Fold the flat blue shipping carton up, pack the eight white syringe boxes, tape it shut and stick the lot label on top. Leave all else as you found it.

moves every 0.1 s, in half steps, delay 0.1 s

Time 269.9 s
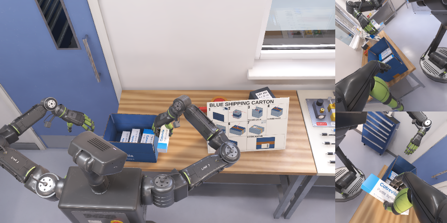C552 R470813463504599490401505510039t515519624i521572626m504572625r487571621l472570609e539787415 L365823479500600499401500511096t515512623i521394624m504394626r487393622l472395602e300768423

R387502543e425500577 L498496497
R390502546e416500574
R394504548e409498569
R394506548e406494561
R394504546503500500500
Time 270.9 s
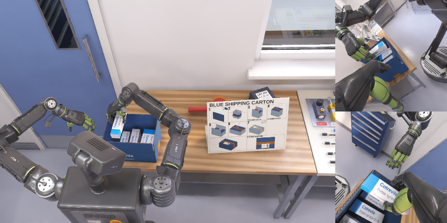C552 R412815487505599490401506510039t515519624i521572626m504572625r487571621l472570609e493785448 L364823479501600500401500511096t515512623i521394624m504394626r487393622l472395602e300768423

hold
hold
hold
R497532500
R497566500
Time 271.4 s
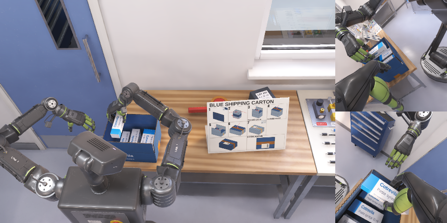C552 R413815488504599491401505510039t515519624i521572626m504572625r487571621l472570609e493785448 L365823479500600500401500511096t515512623i521394624m504394626r487393622l472395602e300768423

R500584497e500542493
R502584496e501540492
R504586495t501520496i499490498r500499500l499499500e498540491
R501586494
R502586496
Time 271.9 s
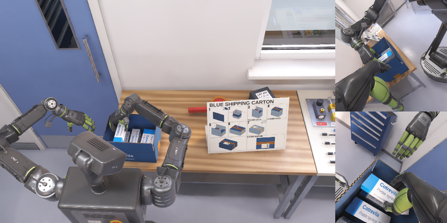C552 R412835488504599491401505510039t515519624i521572626m504572625r487571621l472570609e493796445 L365823479500600500401500511096t515512623i521394624m504394626r487393622l472395602e300768423

R502582496
R502558496
R502532496
R503520498
R502518496
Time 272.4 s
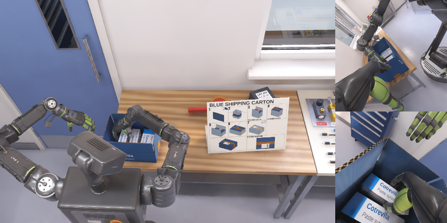C552 R412856488504599491401505510039t515519624i520572626m504572625r487571622l471569609e491805443 L364823479500600500401500511096t515512623i521394624m504394626r487393622l472395602e300768423

R500510497
hold
R503502498
hold
Rt500515497i500492498m501495498l501499500
Rt500505499i500497499m500498499l501500500
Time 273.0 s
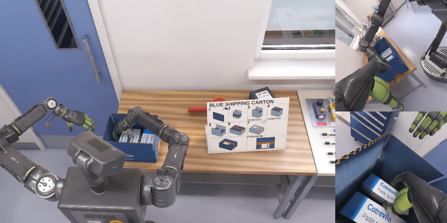C552 R412858488504600491401505510039t515518624i521572625m504572625r487571622l472569609e491806442 L364823479500600500401500511096t515512623i521394624m504394626r487393622l472395602e300768424

Rt500499500i500501500m500501500r500501500l500501500
Rt500497500i500503500m500503500r500504500l499504500
Rt500496500i500505500m500505500r500506500l499506500
Rt500496500i500506500m500507500r500507500l500511500
Rt500498500i500504500m500504500l501509500
hold
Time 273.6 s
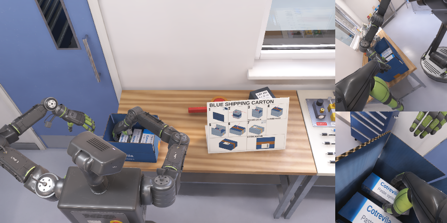C552 R412859488504599491401505510050t515513624i521578625m504578625r487578622l471578609e491806442 L365823479500600500401500511096t515512623i521394624m504394626r487393622l472395602e300768424

Rt500501500
hold
R502490499t500501500i500499500
R502446499t500501500
R502398499
R502378499e507440520
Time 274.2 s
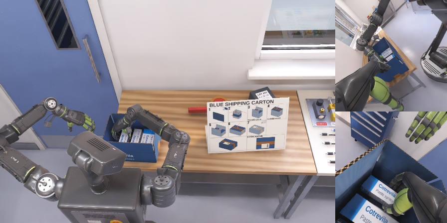C552 R412851488504600491401505510050t515514624i521579625m504579625r487579622l472582609e492805443 L364823479500600500401500511096t515512623i521394624m504394626r487393622l472395602e300768423

R505380496e506436518
R520392497502500503500
R542410496505500506500
R572434493507500510500
R597454489512498513500
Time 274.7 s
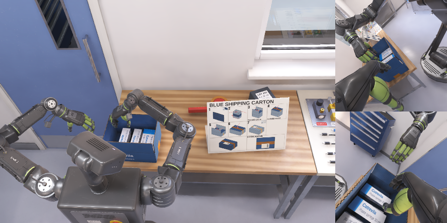C552 R418822487501600494401502510049t515515624i521579625m504579625r487579622l472582609e498791445 L364823479501600500401501511096t515512623i521394624m504394626r487393622l472395602e300768423

R616470487515500516500
R622476488515500516500e602512435
R623478487515500516500e595504430
R620480486515498516500
R619488488515498516500
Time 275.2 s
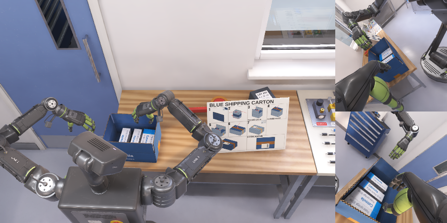C552 R446815485488599507401487510049t515515624i521578625m504579625r487579622l472582609e525792430 L365823479500600500401500511096t515512623i521394624m504394626r487393622l472395602e300768423

R612500488515500516500
R598528491515500516500
R587556492515500516500
R575582493518500517500
R564590494517500515500
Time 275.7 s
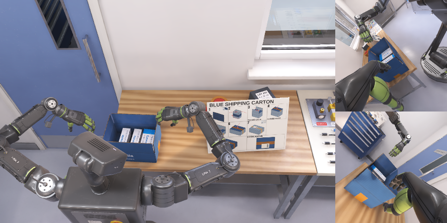C552 R476822483471593524405468505049t515515624i521578625m504579625r487579622l472582609e541798408 L365823479500600500401500511096t515512623i521394624m504394626r487393622l472395602e300768423

R538562497509500508500e505520471
hold
R499498498
hold
hold
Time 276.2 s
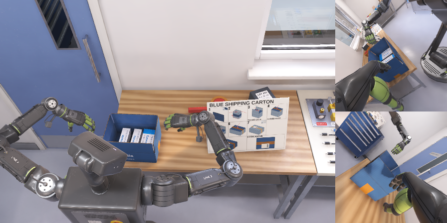C552 R483833483466589529407463503049t515515624i521578625m504579625r487579622l472582609e543803400 L365823479500600500401500511096t515512623i521394624m504394626r487393622l472395602e300768424

hold
hold
R499498496
hold
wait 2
R497502500t500488500i500512500m500512501r500512500l501508500 L544498492500504500500
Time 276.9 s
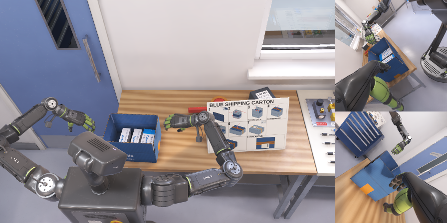C552 R483833483466589529407463503049t515515624i521578625m504579625r487579622l472582609e543802400 L365823479500600500401500511096t515512623i521394624m504394626r487393622l472395602e300768424

R494506499t500476500i500524500m500524501r500524500l501518496 L586498485500508500500
R496508498t500475499m500525500l500518494 L605500483501510502500e544482552
R499508498 L603500484500508500500
R496506498i500505498r500506499l499507496 L604500481500508500500
R494506499 L597504482500508500500
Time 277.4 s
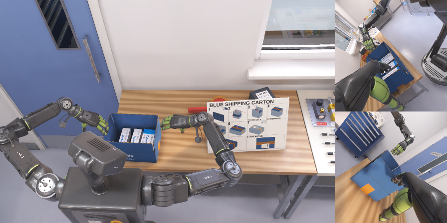C552 R482835483466589529407463503096t515489623i521602625m504605625r487603622l472601604e543804400 L385823476500600500401500517096t515512623i521394624m504394626r487393622l472395602e308765433

R493506498500498500500 L576514485502508499500
R493508498 L552524488e533502527
R493506498 L525540493500502497500
R493506498 L508546497500504497500
L498532491500510500500
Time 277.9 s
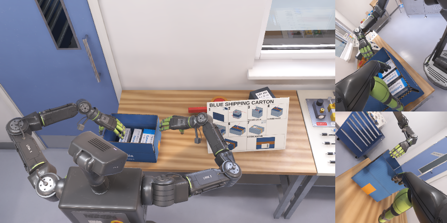C552 R481837483465589529407463503096t515488623i521605624m504606625r487606621l473601604e542805401 L404829473500600500402500522096t515512623i521394624m504394626r487393622l472395602e319766443

L498510487500520500500
L496500485500524500500
R497498500 L499500486500522500500
R484498499503500500500 L512498489500514500500t501500500
R470498500504500499500 L527498492e524494515
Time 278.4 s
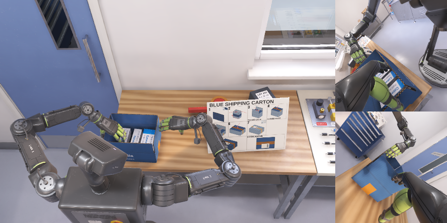C552 R480838483465589529407463503096t515488623i521606624m504606625r487606621l473601604e542805401 L403833471500600500408500538096t515513623i521395624m504394626r487393622l472395602e321770445

R463498501507500500500 L536500495500496500500
R461500502510500500500 L539500498502488499500t499498501i500499500
R457512503512500499500 L541502501502482499500
R451526505514500499500i500503500 L542506506500476500500
R455542504516500498500e487522502 L538510507500476500500t498493502
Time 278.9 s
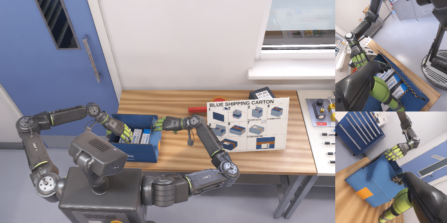C552 R471838485466587535407463500096t515488623i521604624m504606625r487606621l473601604e540808402 L413834470500600500405500532096t516517621i521395625m504394626r487393622l472395602e327769448

R466552501518500497500i501502499 L533512507502480499500t498492503
R482554499519500495500 L535518506502480499500t497490503
R498552497518500497500 L536528505500480497500t497489504e531498514
R505542496512500496500i503495502 L537540502500486497500t497488504
R505530496i503492503 L530550500t497488504
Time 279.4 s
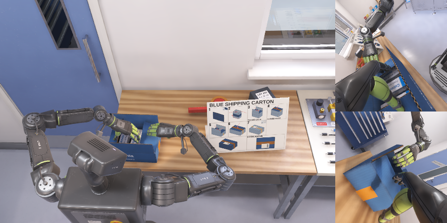C552 R464850486466580549407464494096t515488623i519611621m504606625r487606621l473601604e537815400 L422839472500600500401500512096t516516621i521396625m504394626r487393622l472395602e334767451

R503518498503500498500i503489504 L520558497
R503504498505500496500i503487504 L510556497
R508468494516506488500i503486505 L503536498t498492502
R511432494528514481500i501488503 L500514497m500499500
R511414494536518478500i499501500 Lt499495501
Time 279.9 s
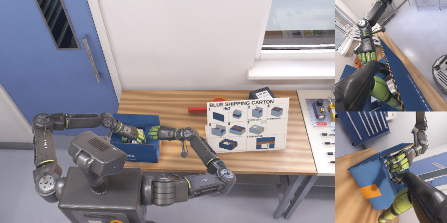C552 R465851486471578556405469494096t515487623i522599626m504606625r487606621l473601604e538814398 L427852472500600500400500510096t514509624i521396625m505395626r487393622l472395602e339774454

R510416500537518479500i499508498 L498504497t500497501
R508422517538518481500i499510497 Lt501499500m499497499
R507432532537518479500i499506498 Lt501500500
R508440550535518481500 Lt502500500m499496499
R508450560534516482500 Lt502501500
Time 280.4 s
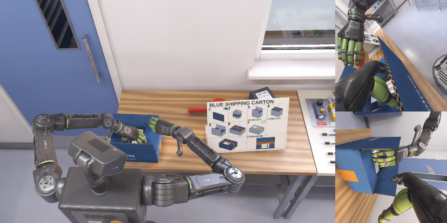C552 R469829490496557582401488503096t515487623i521605624m504606625r487606621l473601604e544805394 L427852472500600500401500510096t513508624i521396625m504395625r487393622l472395602e339774454

R508474564525512486500 Lt502502500
R506496558512506493500
R502504536506502498500 Lt502502499
R500500510 Lt502503499m500497500
hold
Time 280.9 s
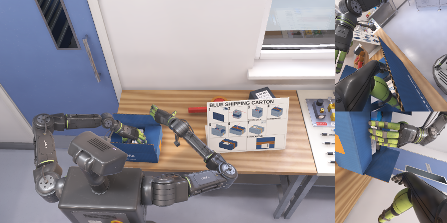C552 R472823506509541591401496511096t515487623i521606624m504606625r487606621l473601604e539811402 L428852473501600500401501510096t514509624i521396625m504394625r487393622l472395602e339774454

Lt502504499
Lt502504499
Lt502504499m500498501
hold
R496498498 Lm500499500
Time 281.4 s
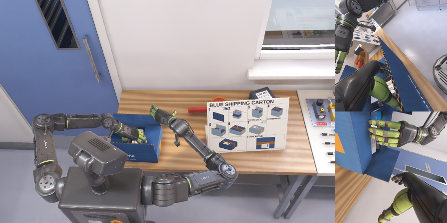C552 R472823506509541591401496511096t515487623i521606624m504606625r487606621l473601604e539811402 L428852473501600500401501510096t515511623i521396625m504393625r487393622l472395602e339774454

Lt502503499
hold
Lt501503499
hold
Lm501499500
Lt501502499
Lm501500500
Lt501501499
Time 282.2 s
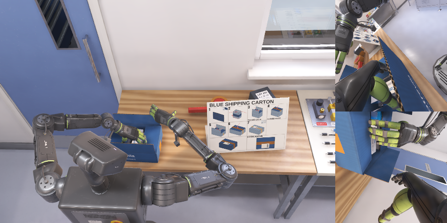C552 R472823506509541591401496511096t515487623i521606624m504606625r487606621l473601604e538811402 L428852473501600500401501510096t516513623i521396625m504393625r487393622l472395602e339774454

Lt501501500
hold
hold
Lt501500499
hold
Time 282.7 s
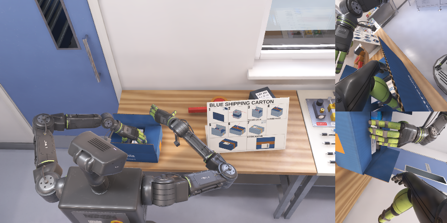C552 R472823506509541591401496511096t515487623i521606624m504606625r487606621l473601604e538811402 L428852473501600500400501510096t516513623i521396625m504393625r487393622l472395602e339774454

Lt501500499
Lt503500500m500501500
hold
Lt504499501
Lt504497501
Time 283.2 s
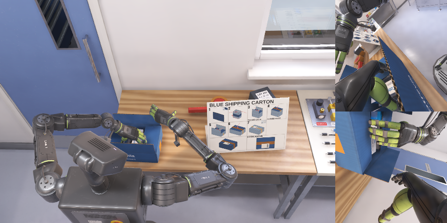C552 R472823506509541591401496511096t515487623i521606624m504606625r487606621l473601604e538811402 L428852473501600500401501510096t516514622i521396625m504393625r487393622l472395602e339774454

Lt503496502m500501501
Lt502495502
Lt501495501
Lt501495501m500502501
R500506500 Lt501495501
R504522499499502498500
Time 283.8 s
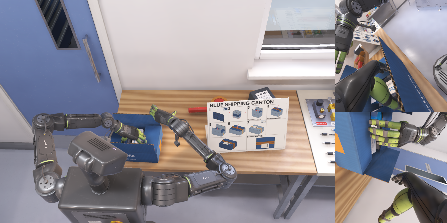C552 R472823506509541591401496511096t515487623i521606624m504606625r487606621l473601604e538811402 L428852473501600500401501510096t517511623i521396625m504393625r487393622l472395602e339774454

R504530495 Lm500503500
R502524489497502500500 Lt501496501
R499524478494502499500 Lt501496501
R499524468490502497500i503499501
R497524462488500497500i505498501 Lt501496500
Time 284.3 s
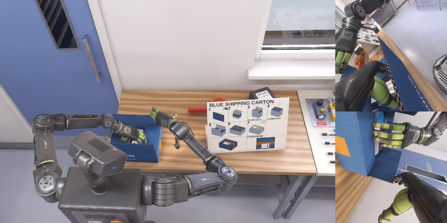C552 R472827504509542590401495513096t515487623i516607623m504606625r487606621l473601604e538813400 L428852472501600500401500510096t517510623i521396625m504394625r487393622l472395602e339774454

R497524462486500495500i507497501 Lt501497500
R497526462485500497500i508497502 Lt501499499
R495528464482500496500i509497502 Lt502500499m501501500
R497530467479500496500i510496502 Lt501499500
R497532470476500495500i510495502
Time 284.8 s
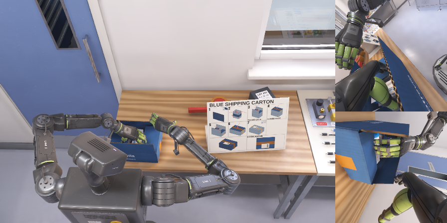C552 R471830494508551586401494513096t515487623i515608623m503607625r487606621l472602604e541811395 L428852472501600500401501510096t518509622i521396625m504394625r487393622l472395602e339774454

R497532477476500495500i509495502 L496486498
R498526484482500496500i509494502 L496456498498498501500e495464496
R498522487485500497500i507493502 L496434498498488501500t500499501m500500501
R496518485485500497500i504493502 L495428496501474502500t499500501m500499501
R496522485480500497500i503493502 L496426495502462499500t497503501m500499500
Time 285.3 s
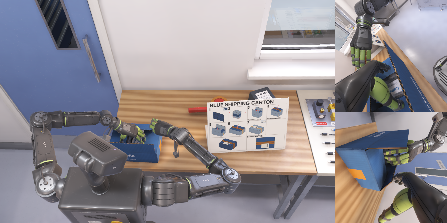C552 R470837489507565575401495513096t515487623i524603625m504607625r487606621l472602604e542810396 L427844473500600500400500506096t519508623i521396625m505395625r487393622l472395602e338768453

R498528487474500499500i502492502 L498430497500454500500t497504500
R500534493472498499500i502492502 L500436497500450500500e527386472
R503538498470498500500i501492502 L504444495500448500500e542380466
R503538500472500499500i501492502 L506456491500452500500e547402466
R503534500479500499500i500491502 L509476486498456501500e535448481
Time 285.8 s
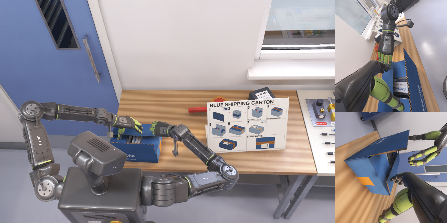C552 R469844487505580560401496514096t515487623i524601625m504607625r487606621l472602603e540810400 L427826472500600501407500464096t515512623i521396625m505394625r487393622l472395602e342739446

R503530500486500498500i500491502 L512490483498460501500e520486497
R503532500489500496500i500491502 L514496482499456498500e518502507
L518498481500450497500e527506509
L520498480500448497500e540504510
Ri504491502 L521500479499446498500e550504512
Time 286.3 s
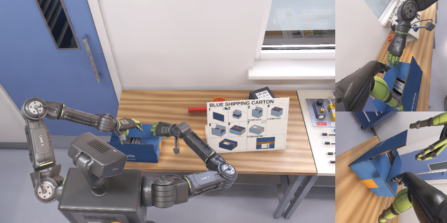C552 R469847486501586551401494513096t515487623i519600626m504607625r487606621l472602603e538810402 L431823467500600500429500430096t515512623i521396625m505394625r487393622l472395602e350733445

L515500483500458500500e541508511
Ri505491502 L507502492500480500500
L498500501
hold
Ri505491502
